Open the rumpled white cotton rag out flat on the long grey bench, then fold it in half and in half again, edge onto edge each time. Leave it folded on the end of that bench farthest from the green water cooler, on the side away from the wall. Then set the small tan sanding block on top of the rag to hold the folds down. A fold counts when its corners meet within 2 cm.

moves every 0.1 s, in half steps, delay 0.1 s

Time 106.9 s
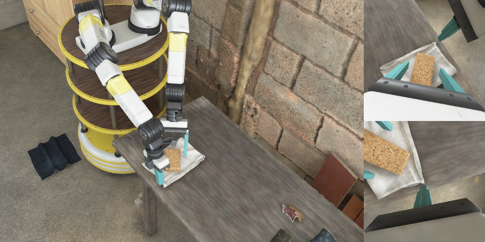C546 R496840481514598483560478423000e437747561 L505833515498584446400499502094e505714616

R506526500
R503514503
R501506504
R504502507
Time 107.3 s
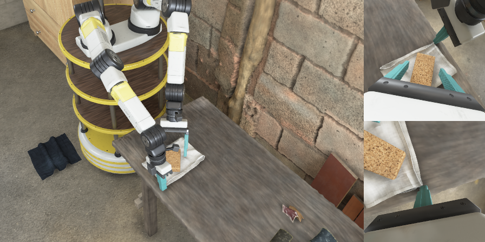C546 R497845481514597482561477424000e439750561 L505833515499584446400499502094e505714616

R505502509
R507502510
R504502510
hold
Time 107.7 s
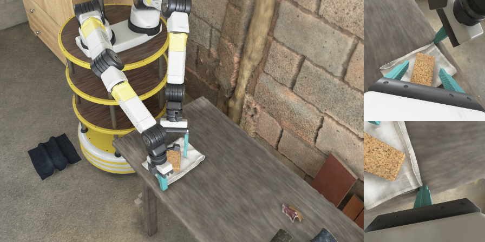C546 R498845481514597482561477424000e439750561 L505833515498584446400499502094e505714616

hold
L500506503
L500516503
L500528503
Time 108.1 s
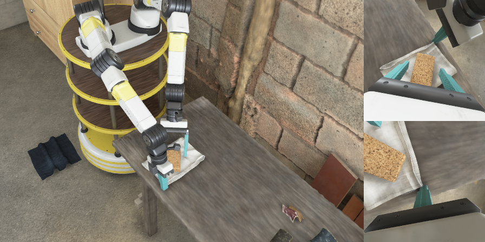C546 R498845481514597482561477424000e439750561 L505835515498584446400499502094e505716615

L500532503
L500524503
L500514503
hold
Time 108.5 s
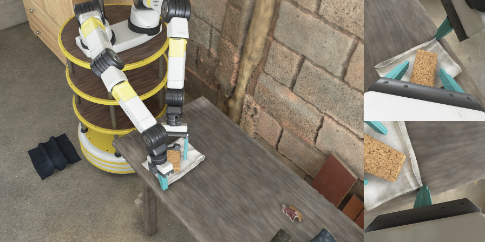C546 R498845481514597482561477424000e439750561 L506841515498584446400499502094e505719613

L500500503
L500498503
hold
L500498503499500499460
L500498503499500499460
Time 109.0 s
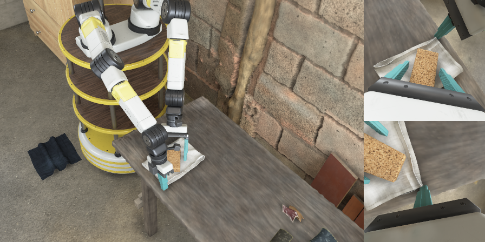C546 R498845481514597482561477424000e439750561 L506841515499584446400500502094e504719613

L499498501500500500460
L501498501
L501498501500500500472
L500498503
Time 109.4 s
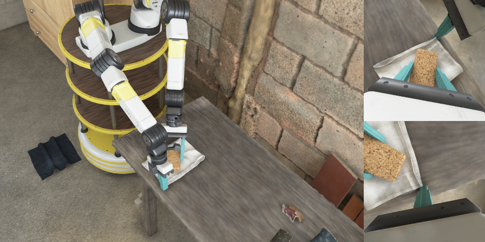C546 R498845481514597482561477424000e439750561 L506841515499584446400500502066e504720613

hold
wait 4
L500490503
L500482503
L500476500500506500500
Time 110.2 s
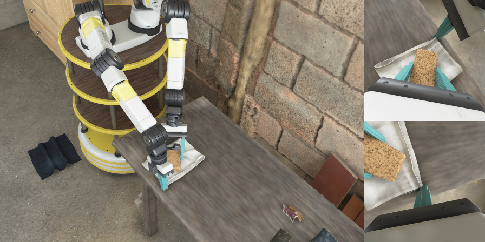C546 R498845481514597482561477424000e439750561 L506840515499584446400500502066e504718613

L497474497500512500500
L496480493500520500500
L493488487500528500500
L493494487500534503500
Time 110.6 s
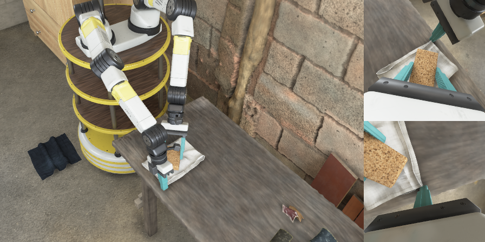C546 R498845481514597482561477424000e439750561 L505836513491584447401500517066e514721617

L495496486499536501500
L495496486499536501500
L492496486499536501500
L493496484499534501500
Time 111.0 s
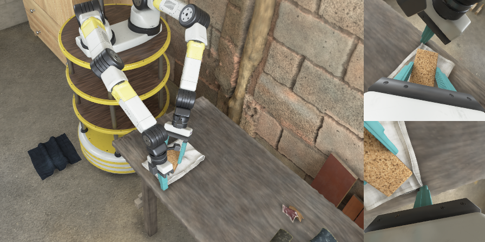C546 R498845481514597482561477424000e439750561 L503835509475584452411500546066e527736620

L493498484500534500500
L498502486500528500500
L500508486497520500500
L505514487497512500500
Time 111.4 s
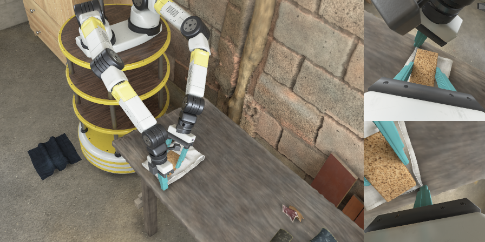C546 R498845481514597482561477424000e439750561 L503836505466584457421500561066e526749618

L506516489
L506516492
L504514496
L504510499
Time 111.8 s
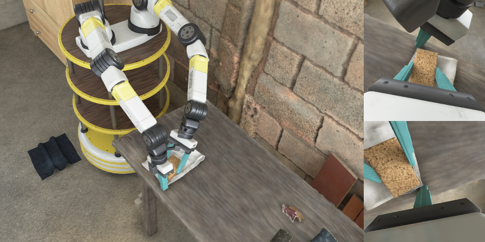C546 R498845481514597482561477424000e439750561 L505840503466584458422500563066e523755616

R501502507 L501504501
L500500503
L500500503
hold
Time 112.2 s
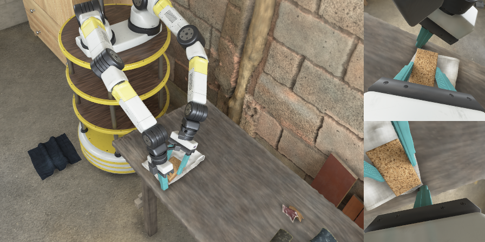C546 R498845481514597482561477424000e439750561 L505841503466584457422500563066e522756616

hold
L500500503501502499519
hold
hold
hold
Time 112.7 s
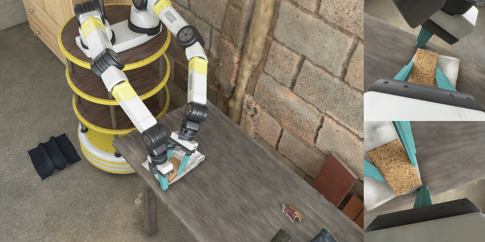C546 R498845481514597482561477424000e439750561 L505841503466584458423500563066e522756615

hold
hold
hold
hold
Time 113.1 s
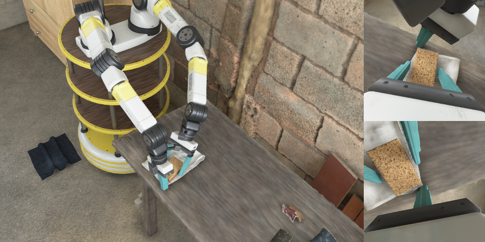C546 R498845481514597482561477424000e439750561 L505841503466584458423500563085e521756615

R498496507 L498490504
R498490507500500500510 L500480506
R500476506500500500508 L503466506
R498460504500500500530 L503454509500500500506
R491448508 L502442514
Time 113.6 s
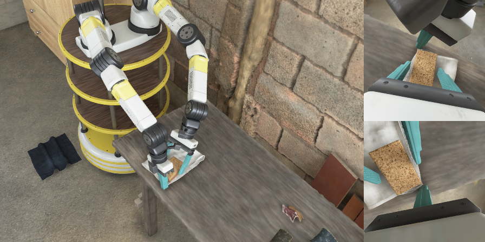C546 R499842482514597482561477424000e438746561 L505836503466584458423500563085e524751616

R480436511500500500540 L501430518500500500510
R466424516500500500540 L498420524e526450522
R457418521500500500540e446428501 L495416530499500501505e526444528
R448414524500500500540 L493414534e522438529
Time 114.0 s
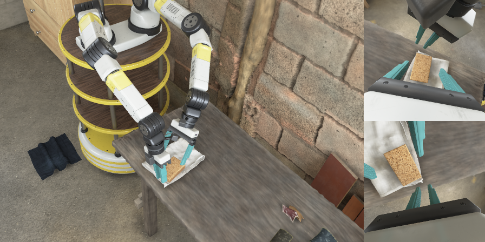C546 R493827484514597482561477424044e428729561 L505821507466584458422500563100e530737622

R445412524500500500528 L492414535e515438527
R450418522 L492422532e510446526
R458432520 L493434528e506458521
R471452516 L495452521e504474513
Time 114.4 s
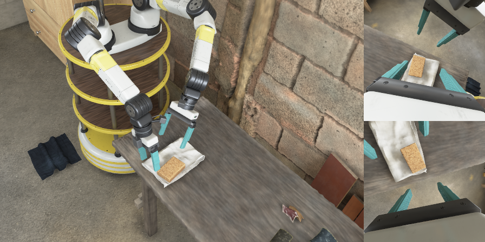C546 R482809488514597481561477424080e416713565 L503803514466584457422500563100e533723629

R481470509 L497470514e501488507
R491486505 L500486508
hold
hold
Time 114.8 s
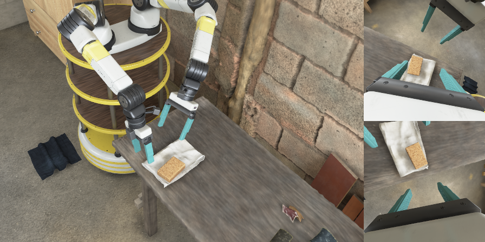C546 R479804490514597482561477424080e414710566 L503798516466584458422500563100e533720631

hold
R506514497500500500480
R515532489500500500460
R525552482
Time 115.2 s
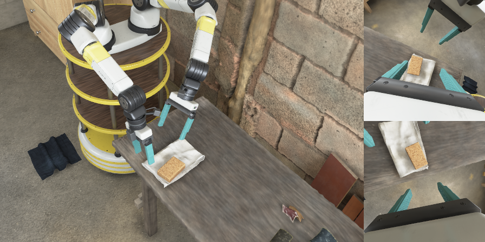C546 R480808488514597482561477424080e416713565 L503798516465584458422500563100e533720631

R532564478500500500460
R535570476
R533572474499500499460
R533572474499500499460
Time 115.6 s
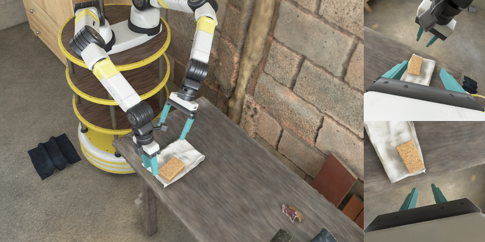C546 R487823483514598483561478424040e425729561 L503798516465584458422500563100e533720631

R533570474497500500460
R528564480
R520554489
R511544495
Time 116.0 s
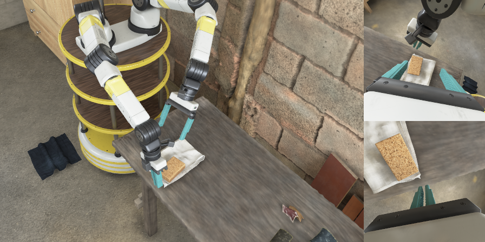C546 R494839477514597482561477424000e436747561 L503798516465584458422500563100e533720631

R504536502
R504526507500500500500
R505518509
R508510512
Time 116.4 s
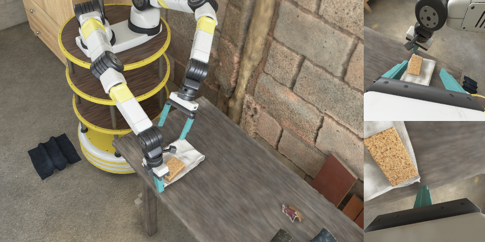C546 R495845478514597483561478424000e439754561 L503798516465584458422500563100e533720631

R509502513
R512496516
R512496516
R512494513
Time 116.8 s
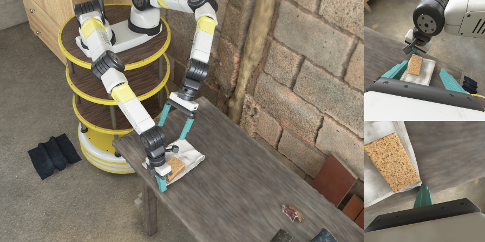C546 R498845480514597483561478424000e439752562 L503798516465584458423500563100e533720631

R511492512
R507492510
R501492507
R496488501
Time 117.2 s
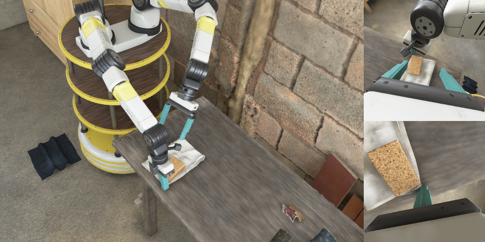C546 R499844481514597483561478424000e440750562 L503798516465584458423500563100e533720631

R489482497
R486468494
R485454495500500500526
R479438501
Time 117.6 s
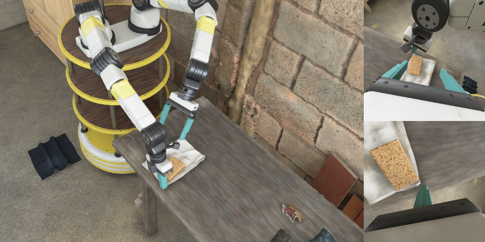C546 R496836480514597483561478424000e438746561 L503798516465584458423500563100e533720631

R471426508500500500540
R461416517500500500540
R454410527500500500540e440416504
R451406529500500500540e439418508
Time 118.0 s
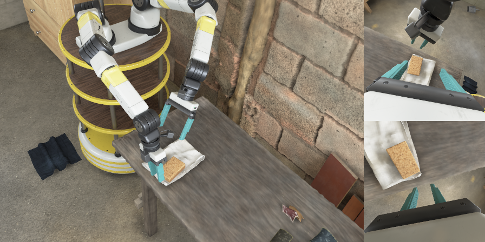C546 R489820482514597482561477424059e426728561 L503798516465584458423500563100e533720631

R452410528
R462426524
R473446517
R487472509
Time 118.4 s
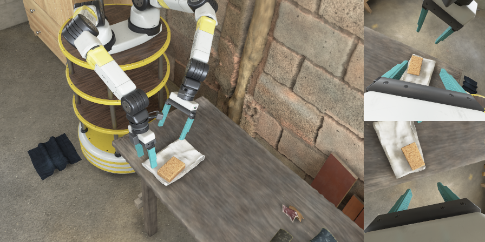C546 R480804487514597482561477424080e416713565 L503798516465584458423500563100e533720631

hold
hold
hold
hold
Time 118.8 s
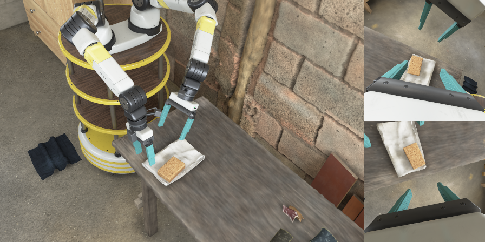C546 R480804487514597482561477424080e416712565 L503798516465584458423500563100e533720631

hold
hold
hold
hold
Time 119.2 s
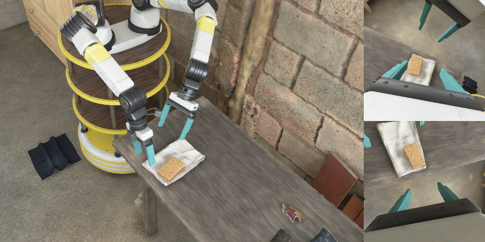C546 R480804487514597482561477424080e416712565 L503798516465584458423500563100e533720631

hold
hold
hold
hold
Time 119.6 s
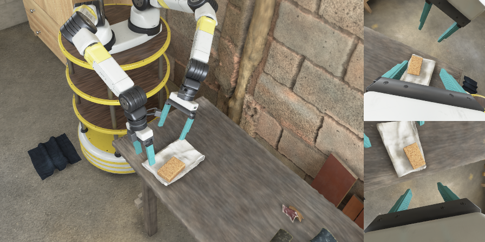C546 R480804487514597482561477424080e416712565 L503798516465584458423500563100e533720631

done
